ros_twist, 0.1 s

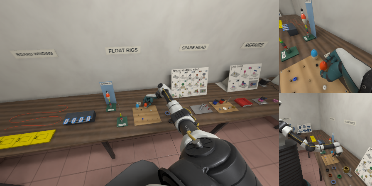R 511 -425 59, -10 57 -82, 98 17 0, 16, tips 15 24 124, 15 66 125, 7 44 64, -10 41 57, -22 41 52. Base. Head -34 40. Camera 72 -53 707, 62 -42 -66, -56 -83 1

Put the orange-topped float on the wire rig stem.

twist: {linear: {x: 0.000, y: 0.000, z: 0.000}, angular: {x: 0.00, y: 0.00, z: 0.00}}
gripper: {position: 0.001}
thumb: {thumb_x: 0.000, thumb_y: 0.000, thumb_z: 0.000}
index: {index_x: 0.000, index_y: 0.000, index_z: 0.000}
middle: {middle_x: 0.000, middle_y: 0.000, middle_z: 0.000}
ring: {ring_x: 0.000, ring_y: 0.000, ring_z: 0.000}
little: {little_x: 0.000, little_y: 0.000, little_z: 0.000}
cmd_vel: {linear: {x: 0.000, y: 0.000}, angular: {z: 0.00}}
head: {pan: 0.00, tilt: 0.00}
